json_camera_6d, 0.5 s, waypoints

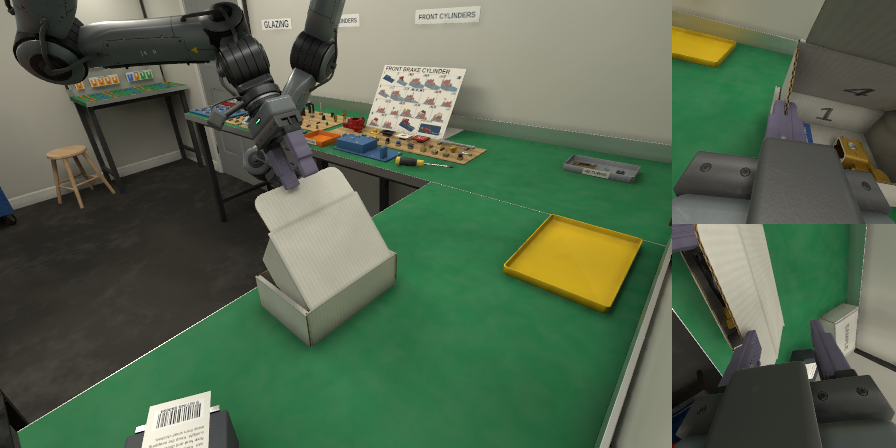R -64 -84 620, 43 90 5, 53 -21 -82, 59. L 28 -8 767, 70 47 -54, -71 37 -61, 2. Base. Camera 498, -6 -86 -50
{"right": {"position": [-0.064, -0.084, 0.620], "rotation": [0.730, -0.382, 0.566, 0.527, -0.212, -0.823], "gripper": 0.059}, "left": {"position": [0.028, -0.008, 0.767], "rotation": [0.085, -0.806, -0.587, -0.705, 0.367, -0.606], "gripper": 0.002}, "base": [0.000, 0.000, 0.000]}

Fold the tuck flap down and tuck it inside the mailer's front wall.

{"right": {"position": [-0.069, -0.038, 0.656], "rotation": [0.730, -0.388, 0.563, 0.584, -0.076, -0.808], "gripper": 0.060}, "left": {"position": [0.028, -0.007, 0.767], "rotation": [0.086, -0.806, -0.585, -0.704, 0.367, -0.608], "gripper": 0.000}, "base": [0.000, 0.000, 0.000]}
